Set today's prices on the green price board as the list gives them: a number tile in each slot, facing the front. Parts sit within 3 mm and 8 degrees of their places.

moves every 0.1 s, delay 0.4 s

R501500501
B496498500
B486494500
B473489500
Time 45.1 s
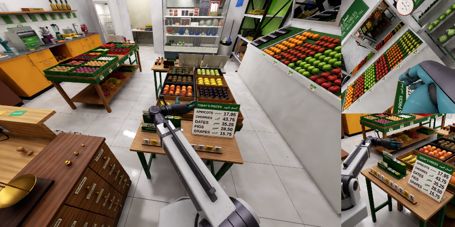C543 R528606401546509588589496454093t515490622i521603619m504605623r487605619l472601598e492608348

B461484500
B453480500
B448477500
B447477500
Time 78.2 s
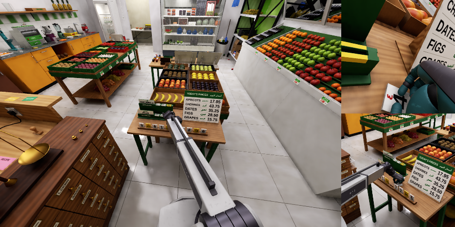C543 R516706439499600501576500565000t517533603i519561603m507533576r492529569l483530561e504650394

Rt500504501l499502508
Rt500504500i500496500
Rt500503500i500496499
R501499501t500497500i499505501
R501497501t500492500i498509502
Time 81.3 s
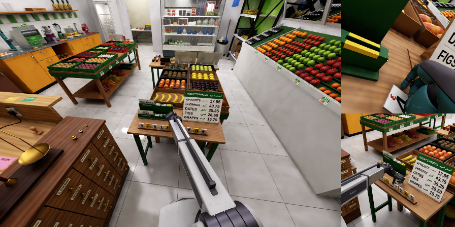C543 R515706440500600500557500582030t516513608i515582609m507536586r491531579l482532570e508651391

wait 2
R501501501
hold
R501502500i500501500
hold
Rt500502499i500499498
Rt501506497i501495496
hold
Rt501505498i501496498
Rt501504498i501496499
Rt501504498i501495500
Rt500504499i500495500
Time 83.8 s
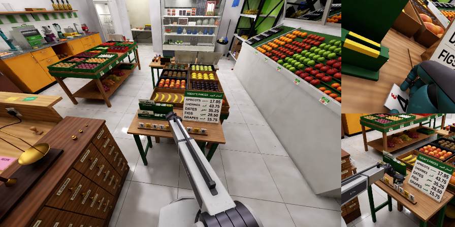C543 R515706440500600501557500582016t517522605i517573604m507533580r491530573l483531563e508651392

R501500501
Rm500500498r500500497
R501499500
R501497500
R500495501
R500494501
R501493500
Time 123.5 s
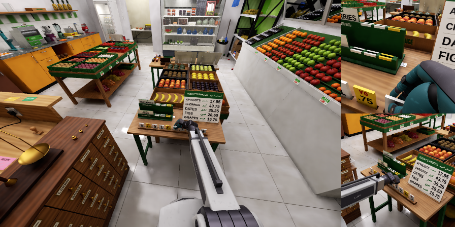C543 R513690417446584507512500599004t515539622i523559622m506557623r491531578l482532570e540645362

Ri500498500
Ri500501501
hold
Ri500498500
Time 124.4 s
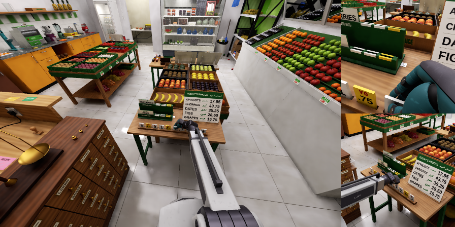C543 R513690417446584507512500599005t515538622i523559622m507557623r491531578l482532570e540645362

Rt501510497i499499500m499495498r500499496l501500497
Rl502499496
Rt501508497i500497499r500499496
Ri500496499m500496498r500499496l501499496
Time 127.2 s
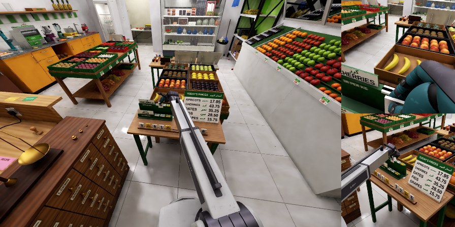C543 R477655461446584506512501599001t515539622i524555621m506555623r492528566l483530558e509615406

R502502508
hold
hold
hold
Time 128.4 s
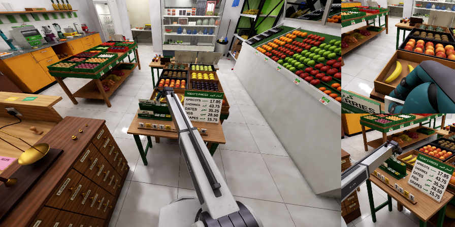C543 R471657477445583507512499599001t515539622i524555621m506555623r492528566l483530558e503617422

R501504500
R501504500
R501504500
R501504500
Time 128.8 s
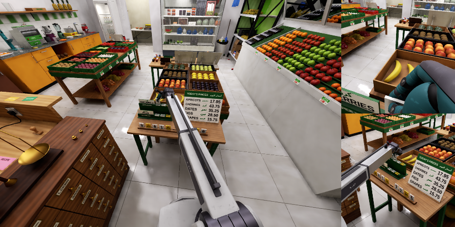C543 R471659477445583508513499599001t515539622i524555621m506555623r492528566l483530558e504620421

R501505500
R502505500
R502505501
R501505500
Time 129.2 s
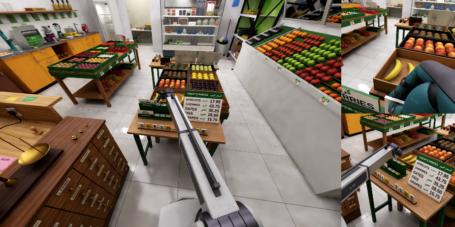C543 R471661477445583508513499599001t515539622i524555621m506555623r492528566l483530558e504622421

R501505500
R501503500
hold
hold
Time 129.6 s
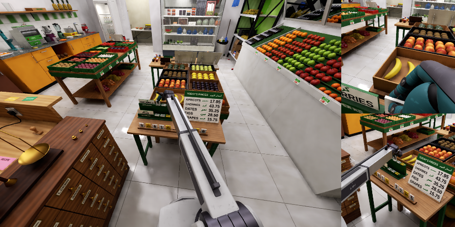C543 R471663477445583508513499599001t515539622i524555621m506555623r492528566l483530558e504624421

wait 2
Rt501503499i499498499m500498499
Rt500501500i500501500m500499500r500500501
Rt500499500m500501500r500500501
Rr500500499
Rt500499499i500501500m500501499r500500499
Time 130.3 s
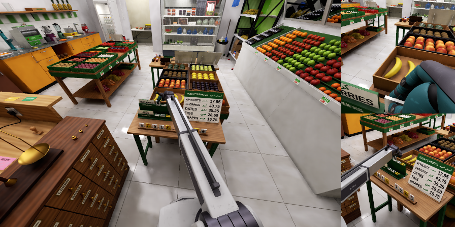C543 R471665477445583508513499599001t515539622i524555621m506555623r492528566l483530558e504625421

Rt500499500m500502500
Rt500495500i500505501m500505500r499500500
Rt500493500i500508501m500508500r499501505l499501504
Rr500501506l500500505
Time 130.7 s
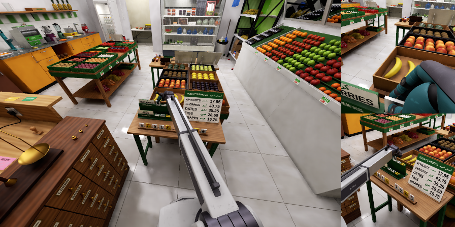C543 R471665477445583508513499599004t515537622i524556622m507557623r492528567l483530558e504625421

Rt500497500m500504500l500501509
R501497500r500501503l500501507
R501489500r500501503l500500505
R499479498r499501503l500500504
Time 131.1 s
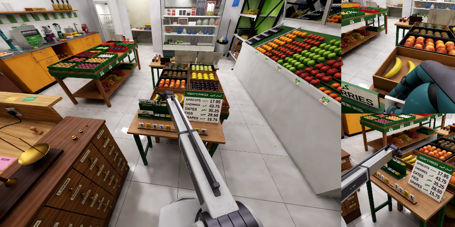C543 R471665477445583508513499599015t515532622i524562623m507563622r491529569l482531560e504625421

R495470491r500501503l500501502
R488471481l500501502
R479489469r500501501
R472505461l500501502
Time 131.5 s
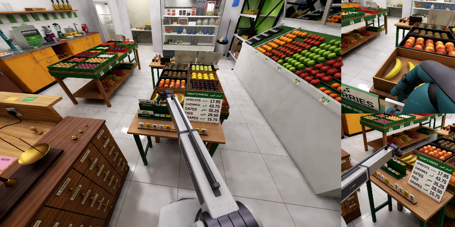C543 R471662477445583508513499599019t515530622i524565623m507565622r492530575l482531567e504623421

R471512459
R471514459499499501500
R471514459
R472514459
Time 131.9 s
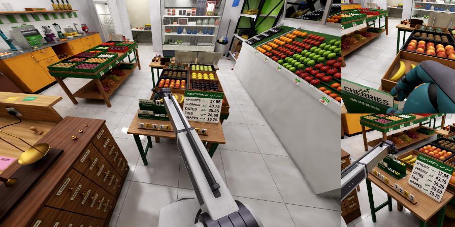C543 R464654467445583509513498599019t515530622i524565623m507565622r492531578l482532569e499615413

R471514459
R472516460
R474522462499499500500
R479527468
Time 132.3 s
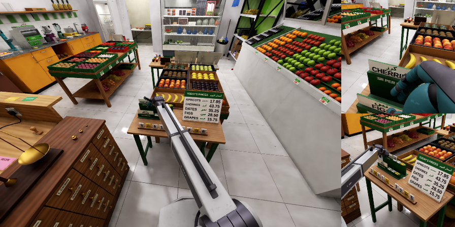C543 R451660449444583508513499599019t515530622i524565623m507565622r492532578l482532570e489620396

R487531478499499501500
R494530487
R498524494
R501514498
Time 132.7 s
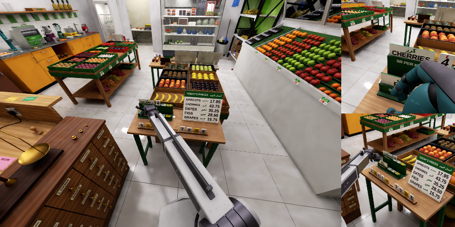C543 R438668432444583508512499599019t515530622i524565623m507565622r492532578l482532570e479627380

R501506500
hold
hold
hold
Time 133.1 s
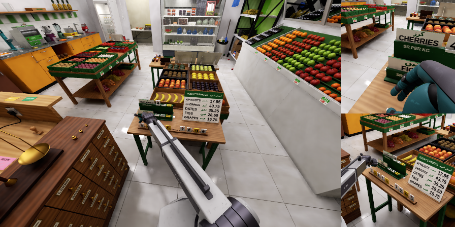C543 R436680426444582507512500599019t515530622i524565623m507565622r492532578l482532570e476637374

hold
hold
R502499501
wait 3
R500505501
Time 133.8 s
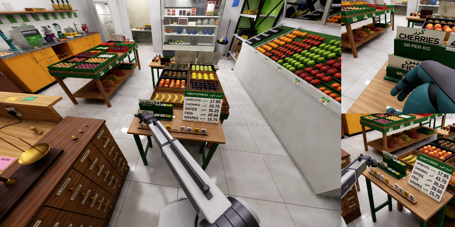C543 R436681426444582507512500599019t515530622i524565623m507565622r492532578l482532570e476638374

R500511501t500501500m500499500
R501515501500501500500t500504500i500497500m500496500
R501518501
R501516501t500504500i500497500m500496500
R501512500t500504500i500497499m500496500
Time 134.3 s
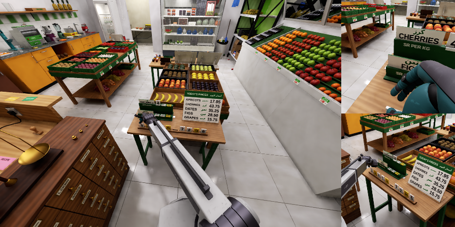C543 R436682427444582507512500599019t515530622i524565623m507565622r492532578l482532570e476639374

R501506500i500497499m500496500
Rt500503500m500496500
Rt500504500i500500501m500496500
Rm500496500
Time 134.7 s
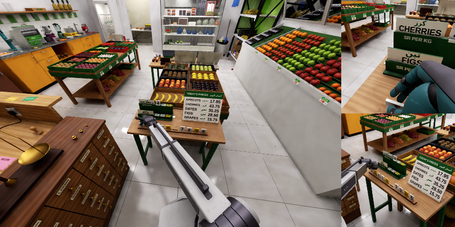C543 R436688427444582507512500599013t515534622i524562623m507562623r492532578l482532570e476645374

Rt500504500
Rt500499500i500498500m500501500
Ri500496499
Ri500495499
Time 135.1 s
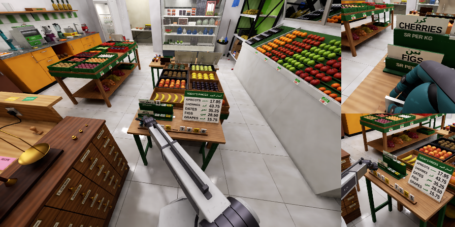C543 R436690427444582507512500599005t515538622i524559622m507557623r492532578l482532570e476646374

Ri500496499
Ri500497499
Rt500502499i499500500m500499499
Rt501507498i499499500m499496499r500499498l501500499
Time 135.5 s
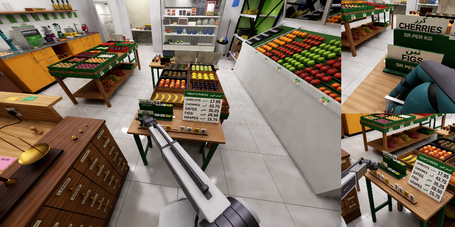C543 R436690427444582507512500599005t515538622i524558622m507557623r492532578l482532570e476646374

Rt501510497i499497499m499495498r500499496l501499496
Rt501508497l502499496
Ri499495498r500499496l502499496
Ri499496499r500499496l501499496
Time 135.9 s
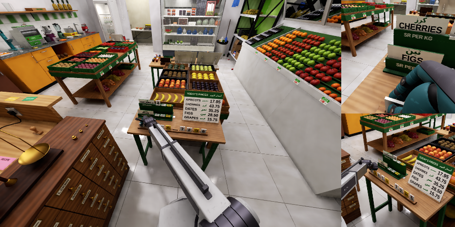C543 R436690427444582507512500599004t515537622i524555621m507557623r492532578l482532570e476646374

R501496501r500499496l501499496
R501489502r500499496l501499496
R502478503t500507498r500499496l501500497
R503466505r500499496
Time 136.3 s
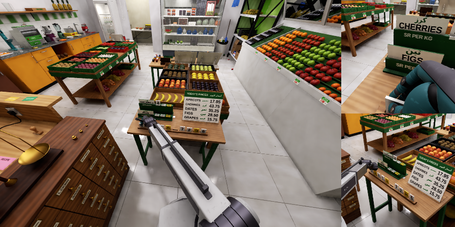C543 R436690427444582507512500599001t515539622i523555621m506555623r492531575l483531566e476646374

R506457509r500499496l500500498
R511455514
R518459520i500497499r500500496l500501499
R526466525
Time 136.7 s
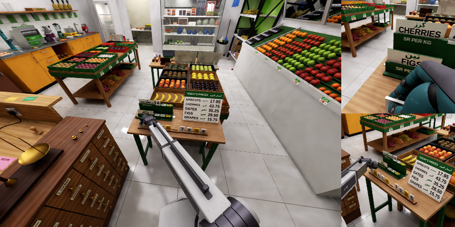C543 R436687427444582507512500599001t515539621i523555621m506555622r492529571l484530562e476642375

R533475528
R537483530
R539489532r500500497l501500500
R540491532
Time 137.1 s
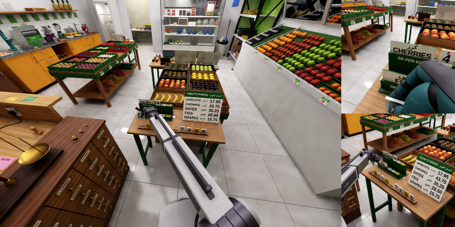C543 R440667433444583507512500599001t515539622i523555621m506555622r492528567l483530559e480626380

R541492532
R540492532
R540493533
R538494533
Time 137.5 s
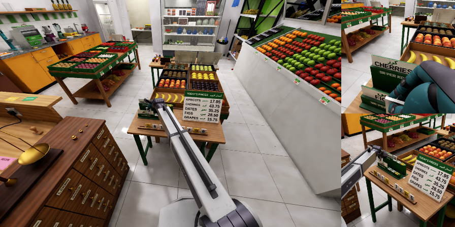C543 R455659446444582507512500599001t515539622i524554621m506555622r492529566l483531558e492619391

R533496533
R524500532
R516502528
R509503520
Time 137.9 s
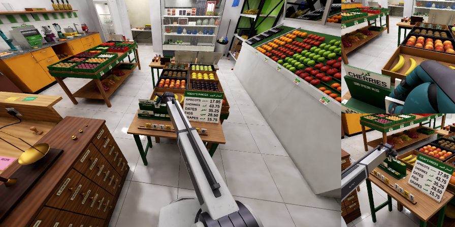C543 R473655460444582507512500599001t515539622i524554621m506555622r492529565l483531557e507617404

R504502512
R501501505
R501500501
hold
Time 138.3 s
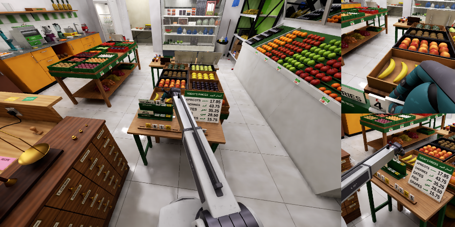C543 R483655473444582506512500599001t515539622i524554621m506555622r492529565l483531557e515616418

hold
hold
hold
hold
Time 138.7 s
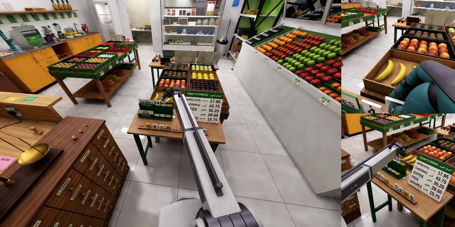C543 R484656476444582507512500599001t515539622i524554621m506555622r492529565l483531557e516617421

hold
R501500499
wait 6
R501501500499500500500
R501503500498501500500
R502504501497502500500
R502504500
R501505500498501501500
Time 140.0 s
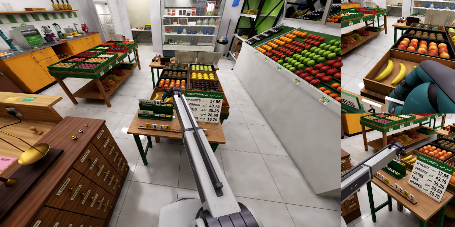C543 R484656476444582507512500599001t515539622i524554621m506555622r492529565l483531557e516617420

R501505500
R501505500500500500500
R501505500
R501505500
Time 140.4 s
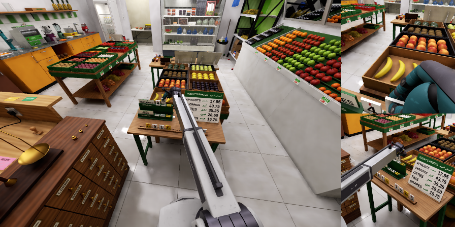C543 R484657476444583505514503599001t515539622i524554621m506555622r492529565l483531557e516618421

R501504500
R501504500
R501504500
R501504501
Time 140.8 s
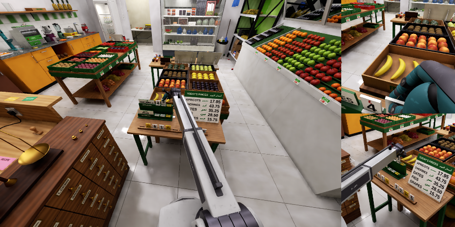C543 R484660476444582505514504599001t515539622i524554621m506555622r492529565l483531557e516620421

R501505501
R501505500
R502505500
R502504500
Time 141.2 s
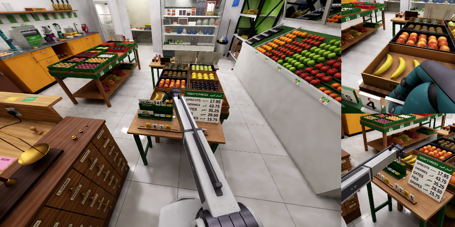C543 R484662476444582505514504599001t515539622i524554621m506555622r492529565l483531557e516622421

hold
hold
hold
Rt500503499i500498499m500498499r500500499
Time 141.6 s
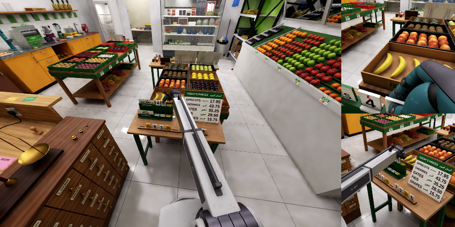C543 R484664476444582505514504599001t515539622i524554621m506555622r492529565l483531557e516624421

Rt501500500i500501500m500499500r500500501l499500500
Rt500499500m500501500r499500500l499500500
Rr500500499l501500500
Rt500499500i500501501m500502500r500500499l501500500
Rt500499500
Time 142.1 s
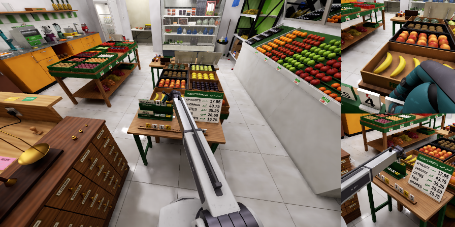C543 R484665476444582505514504599001t514538622i524554621m506555622r492529565l483531557e516624421

Rt500495500i500505501m500505500r500500501l500500501
Rt500493500i500509502m500507500r500500504l499501505
Rr499502509l500500505
Rt500497500m500504500l500501509
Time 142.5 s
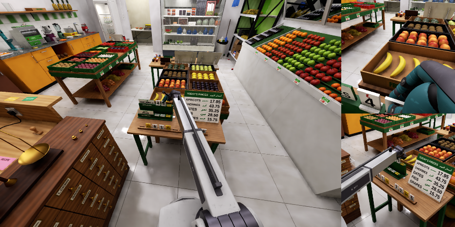C543 R484665476444582505514504599004t515537622i524556621m506557623r492529565l483531557e516624421

R501496500r499502507l499501507
R500489500r500501505l499501507
R501479497r500501503l500501502
R503469490l500500504
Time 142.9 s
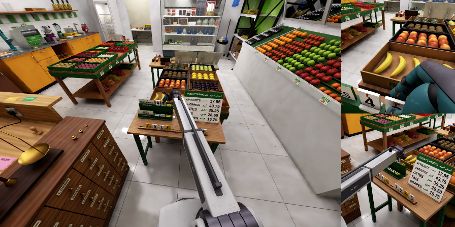C543 R484665476444582505514504599017t515531622i524564623m506563623r492529569l483531560e516624421

R506472479
R510490465
R512505455500499500500
R512513452501499499500
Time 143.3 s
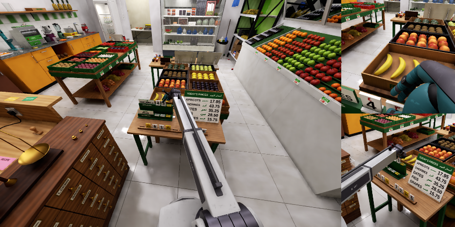C543 R484660475444583505514504599020t515530622i524565623m506565623r492531577l482532568e516620421

R511514453501499499500
R511515453500499499500
R512515453500499499500
R512515452500498499500
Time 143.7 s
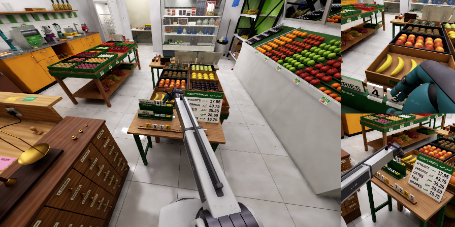C543 R487654464444583505515504599020t515530622i524565623m506565623r491532578l482532570e519615406

R511517454500498499500
R510524458500499499500
R508530467
R505533478500499499500
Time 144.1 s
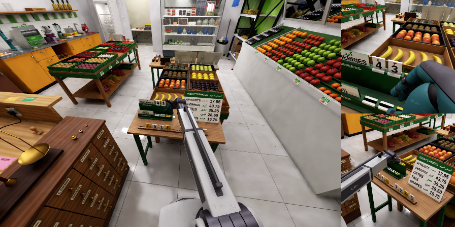C543 R493661441445583506514501599020t515530622i524565623m506565623r491532578l482532571e523621385

R503529488
R501521495
R501512499
R501505500
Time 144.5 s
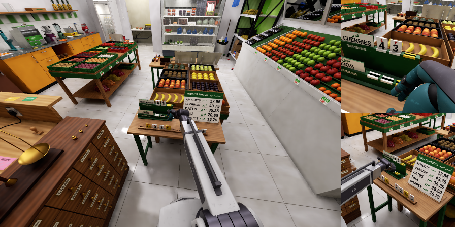C543 R496671423446584506512500599020t515530622i524565623m506565623r491532578l482532571e527629367

hold
hold
R500505501
R500511502500501500500t500503500i500496499m500499500
